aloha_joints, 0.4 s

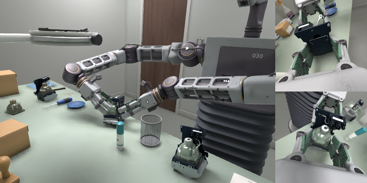R joints 30 86 -39 85 138 -99 -118, 427 -480 73, -23 77 -59, 92 36 13, 62. L joints 88 -10 -103 94 -149 41 63, 398 -403 67, 35 -77 -53, -93 -34 -12, 65. Torso joints 318. Camera 982 39 397, -79 -52 -31, -56 83 3
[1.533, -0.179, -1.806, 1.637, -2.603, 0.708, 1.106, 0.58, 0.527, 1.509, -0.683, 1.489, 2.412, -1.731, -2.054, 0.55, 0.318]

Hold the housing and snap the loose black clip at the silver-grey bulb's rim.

[1.533, -0.182, -1.806, 1.627, -2.594, 0.697, 1.101, 0.49, 0.529, 1.502, -0.681, 1.474, 2.414, -1.746, -2.050, 0.69, 0.318]
